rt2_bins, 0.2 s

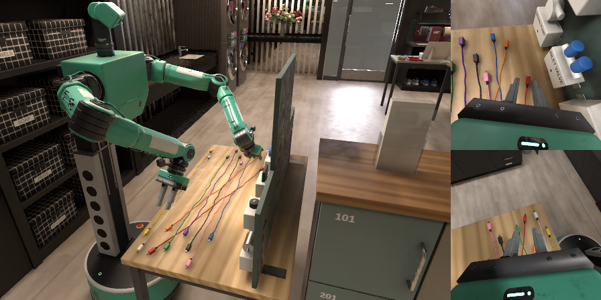R 470 -360 979, -17 -58 -80, -98 18 8, 28. L 700 229 912, 24 60 -76, 93 -36 0, 28. Base. Camera 955 -1148 1649, -27 85 -45, 96 29 -1

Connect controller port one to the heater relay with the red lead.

0 125 109 98 121 123 110 189 134 127 119 128 128 128 190 128 128 128
